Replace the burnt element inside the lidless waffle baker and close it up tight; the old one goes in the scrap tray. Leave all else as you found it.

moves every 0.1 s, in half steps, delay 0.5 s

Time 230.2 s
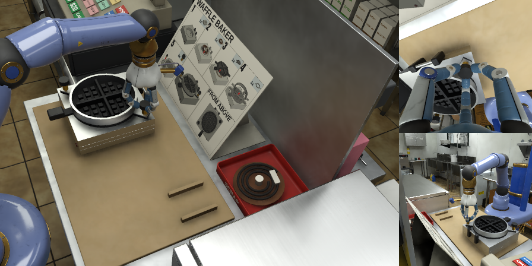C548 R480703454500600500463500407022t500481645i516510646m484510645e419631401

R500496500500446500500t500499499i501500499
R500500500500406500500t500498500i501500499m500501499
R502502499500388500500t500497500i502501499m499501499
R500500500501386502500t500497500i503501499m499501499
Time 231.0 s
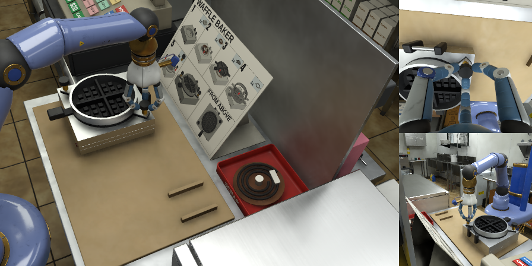C548 R480702455500600500512500401029t500478645i519512646m481512646e421631400

R500500500500386503500t500497502i502501501
R500500500500386500500
R499498498500386500500
R500500500501386502500t500499500i501500500
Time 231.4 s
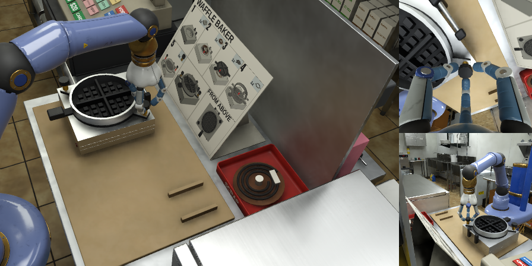C548 R480702455501600500583500445032t500477645i521513645m480513645e423630397

R500500500501386502500e523504484
R500500500500386500500
R500500500500386500500
R500500500498386501500
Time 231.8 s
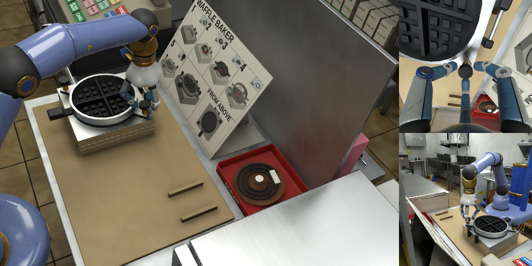C548 R480702454500600500596500527037t500474647i523514647m477513646e427630394

R500500500498384501500
R500500500501384502500
R500500500501386502500
R499500498500388500500
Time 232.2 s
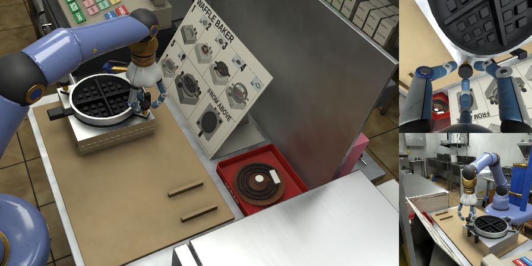C548 R480703454500600500542500591038t500473647i523514647m477513646e430630391

R500500500500386500500
R500498500500384500500
R500500500500386500500
R499500498501386502500
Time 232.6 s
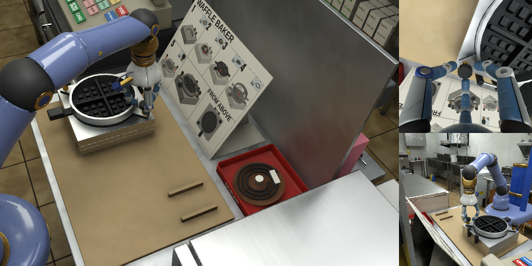C548 R480703455500600500458500591038t500473646i523514647m477513646e434631388

R500500500501384502500
R500500500500394500500
R498500501500434500500
R500498500500476500500
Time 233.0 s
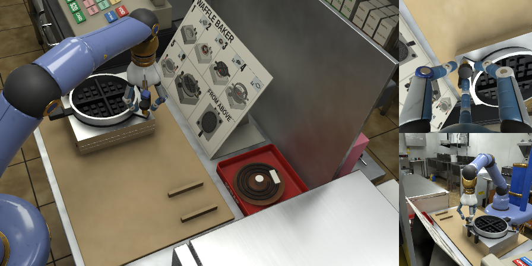C548 R480703455500600500404500527038t500473646i523514647m477513646e437632386

hold
hold
R499500498500502500500t500503500i498499500m501499500
Rt500505500i496497500m503498500
